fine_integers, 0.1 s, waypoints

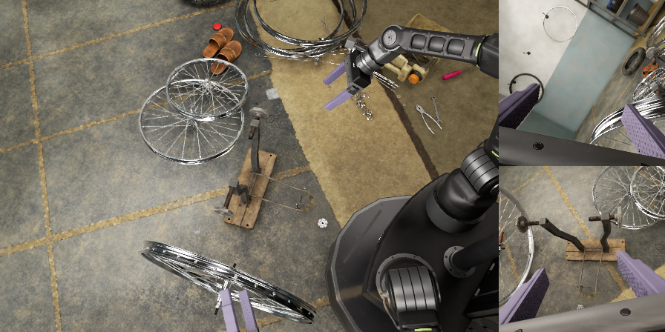R 546 -169 689, 40 45 -80, 59 -79 -15, 92. L 388 469 720, 80 -59 1, -17 -25 -95, 110. Camera 240 501 1783, 29 -28 -92, -78 -63 -6
54615,-16939,68883,-25859,-7846,-7774,9155,38811,46923,71954,-11270,15838,-18696,11000

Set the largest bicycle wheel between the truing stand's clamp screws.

55794,-15748,69087,-26197,-7568,-7555,9155,38604,48871,67898,-9843,16022,-17833,7400
